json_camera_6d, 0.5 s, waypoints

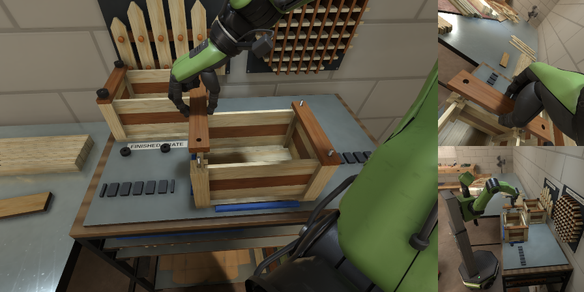R -54 -79 443, -5 68 74, -100 1 -8, 33, tips 16 13 125, 23 61 126, 6 62 125, -10 43 56. Base. Head -35 47. Camera 1365, 0 -68 -73
{"arm": {"position": [-0.054, -0.079, 0.443], "rotation": [0.065, 0.737, -0.673, -0.996, 0.012, -0.083], "gripper": 0.033, "thumb": [0.016, 0.013, 0.125], "index": [0.023, 0.061, 0.126], "middle": [0.006, 0.062, 0.125], "ring": [-0.010, 0.043, 0.056]}, "base": [0.000, 0.000, 0.000], "head": [-0.613, 0.819]}

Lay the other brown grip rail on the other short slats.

{"arm": {"position": [-0.057, -0.068, 0.455], "rotation": [0.044, 0.742, -0.669, -0.997, -0.013, -0.080], "gripper": 0.018, "thumb": [0.018, 0.030, 0.123], "index": [0.022, 0.050, 0.122], "middle": [0.006, 0.058, 0.124], "ring": [-0.010, 0.043, 0.056]}, "base": [0.000, 0.000, 0.000], "head": [-0.613, 0.819]}
